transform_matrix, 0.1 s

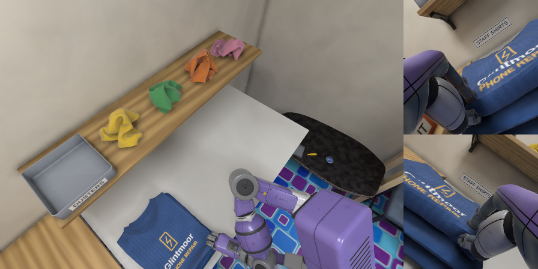R 449 -23 843, 52 -9 -85, 84 -14 53, 0, tips 24 45 122, 21 62 127, 4 56 125, -13 52 122. L 524 149 845, 50 -17 -85, -80 28 -53, 2, tips 13 -33 124, 22 -49 125, 4 -51 126, -13 -52 123. Base. Camera 457 99 1826, 16 -53 -83, -96 -29 0
right matrix: 0.169 0.837 0.521 0.449 0.986 -0.143 -0.089 -0.023 0.000 0.528 -0.849 0.843; gripper: 0.000; thumb: 0.024 0.045 0.122; index: 0.021 0.062 0.127; middle: 0.004 0.056 0.125; ring: -0.013 0.052 0.122
left matrix: -0.324 -0.804 0.498 0.524 -0.946 0.276 -0.170 0.149 -0.001 -0.527 -0.850 0.845; gripper: 0.002; thumb: 0.013 -0.033 0.124; index: 0.022 -0.049 0.125; middle: 0.004 -0.051 0.126; ring: -0.013 -0.052 0.123
base: 0.000 0.000 0.000

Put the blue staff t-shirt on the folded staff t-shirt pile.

right matrix: 0.170 0.837 0.520 0.447 0.985 -0.144 -0.090 -0.023 0.000 0.528 -0.849 0.846; gripper: 0.034; thumb: 0.015 0.020 0.124; index: 0.021 0.074 0.125; middle: 0.004 0.074 0.125; ring: -0.013 0.071 0.122
left matrix: -0.324 -0.806 0.495 0.523 -0.946 0.276 -0.170 0.149 0.000 -0.524 -0.852 0.847; gripper: 0.034; thumb: 0.015 -0.019 0.124; index: 0.021 -0.073 0.125; middle: 0.004 -0.073 0.126; ring: -0.013 -0.074 0.122
